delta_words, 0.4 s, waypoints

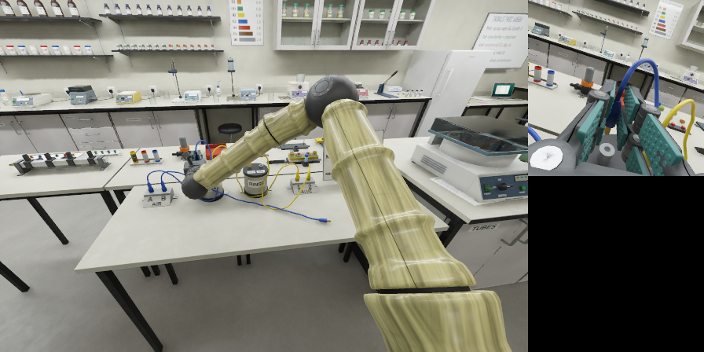R -290 387 770, -26 1 97, 97 0 26, 14. Base. Head -20 32. Camera 601, 0 53 85, 100 0 0

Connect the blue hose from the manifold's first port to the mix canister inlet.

R right 6 down 7 away 1 close 14 B500500500 E500500
